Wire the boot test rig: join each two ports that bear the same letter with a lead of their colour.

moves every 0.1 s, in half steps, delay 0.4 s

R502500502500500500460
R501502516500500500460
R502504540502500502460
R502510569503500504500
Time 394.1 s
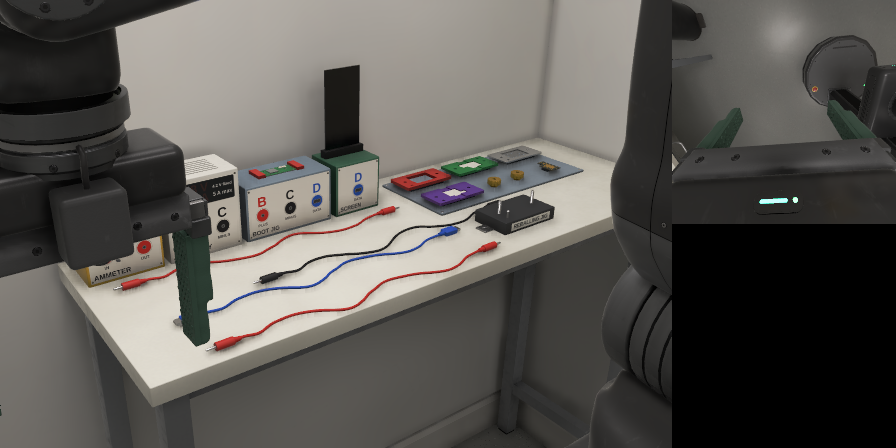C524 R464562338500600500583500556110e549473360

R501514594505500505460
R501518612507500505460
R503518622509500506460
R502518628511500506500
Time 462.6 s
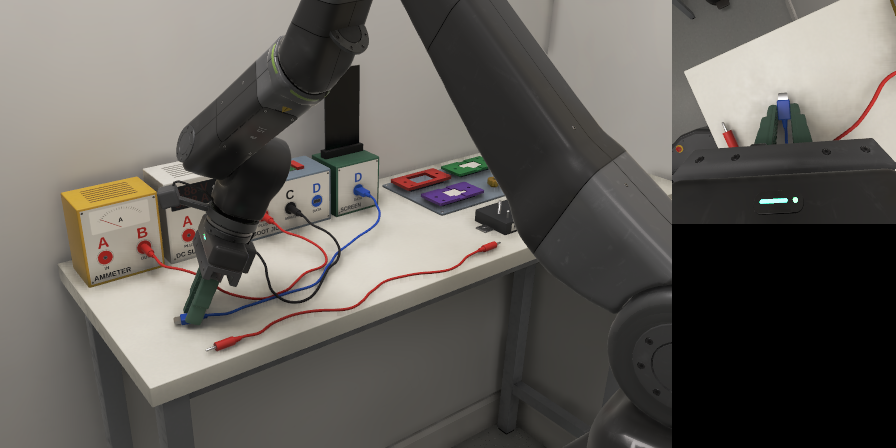C524 R450630463460591488472500596016e510505421

R558430553500536500500
R569452567500538500500
R573476577500542500500
R576492580500544500500
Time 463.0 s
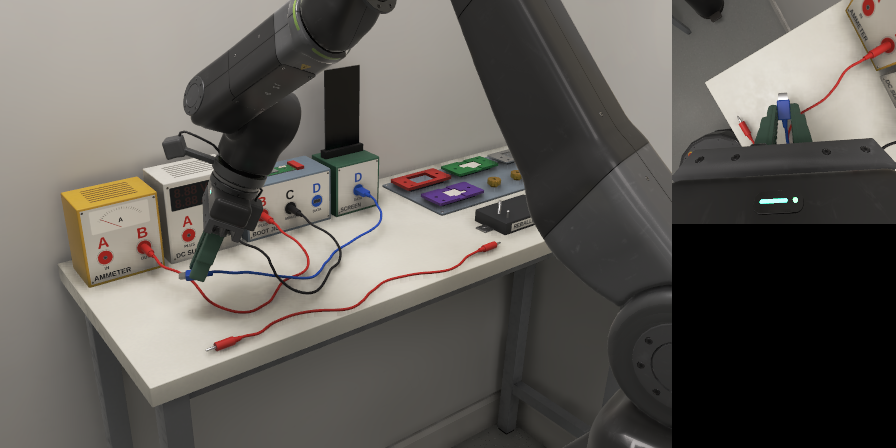C524 R453613466458591494486500599016e519495415

R578500580502544500500
R578504580502544500500
R574512581500544500500
R570520583500542500500
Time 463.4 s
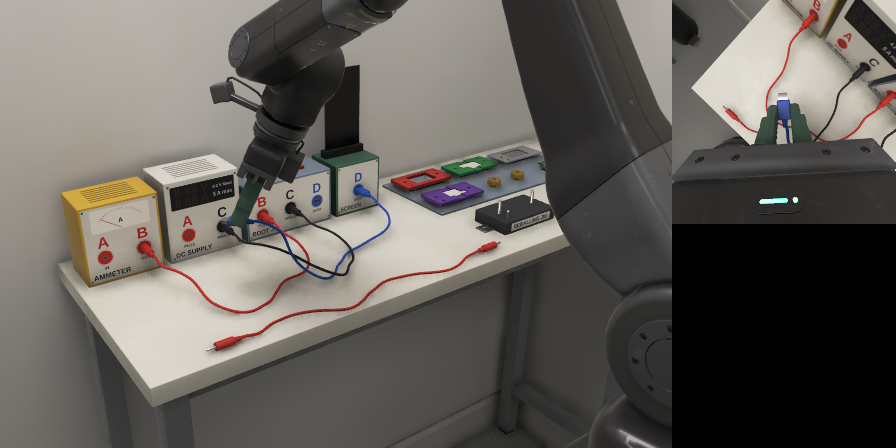C524 R467602480458591506516500599016e530489415

R566532582502540498500
R559544580502540498500
R549552580502538500500
R539556578502532500500
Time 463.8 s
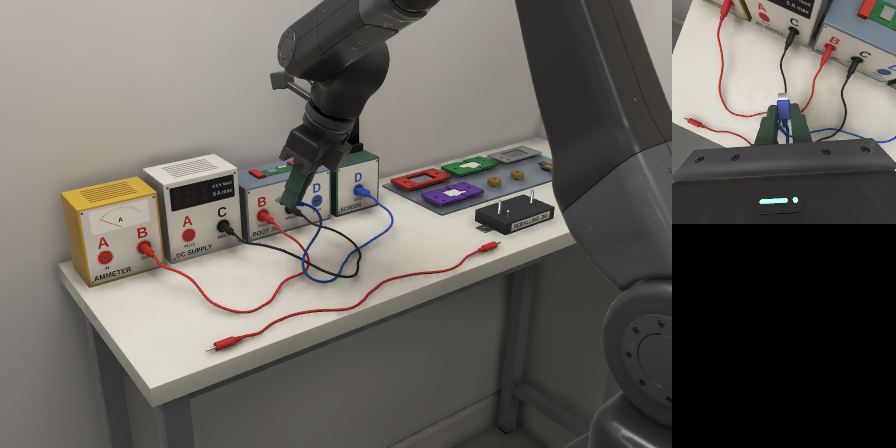C524 R484603499463591520548501588016e535490421

R519548574500526500500
R502536567500520500500
R488522551502512500500
R483510534
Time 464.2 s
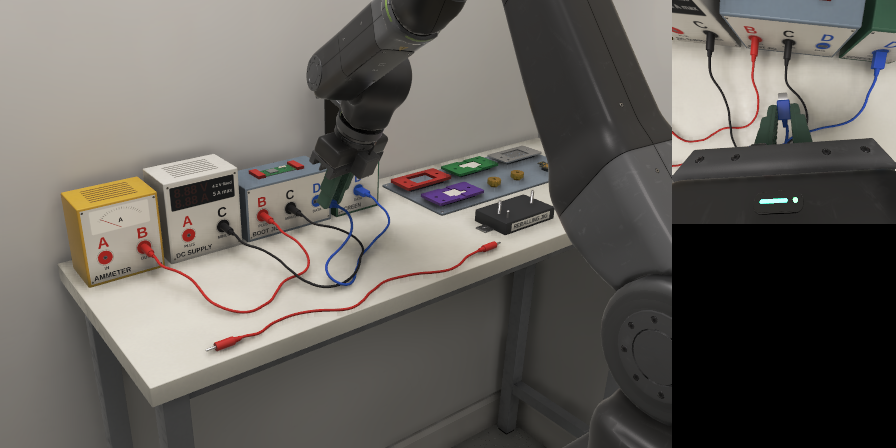C524 R497612517471591530572500569016e535497433

R487502515502502502500
R496500503
R500498498500500500500
hold
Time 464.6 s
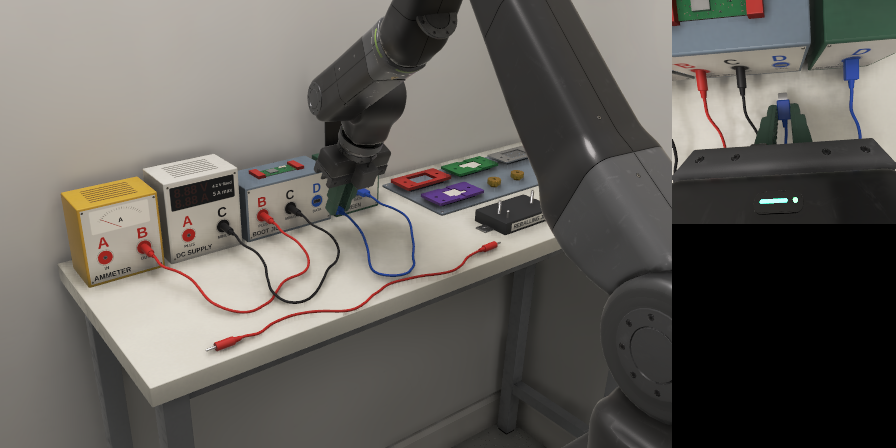C524 R499621532476591534582500557016e532508443

hold
hold
hold
hold
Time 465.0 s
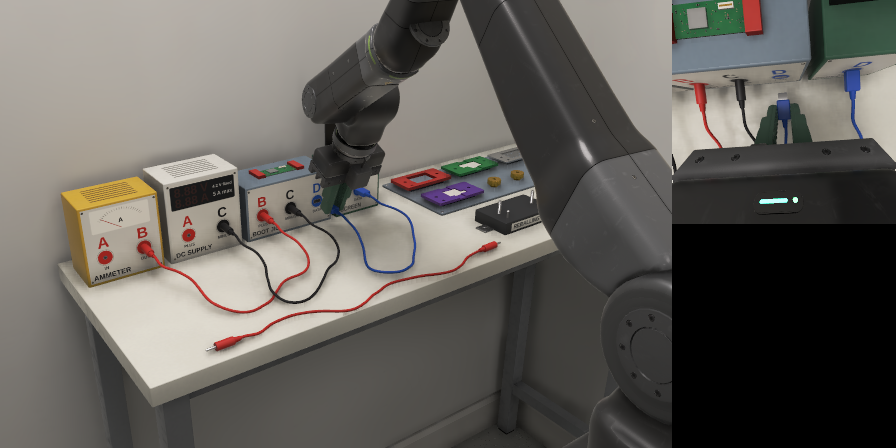C524 R497622535476591535582500557016e531510445

R499498496
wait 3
R500498500
R499498504
R497498507
R495498507
R495496507
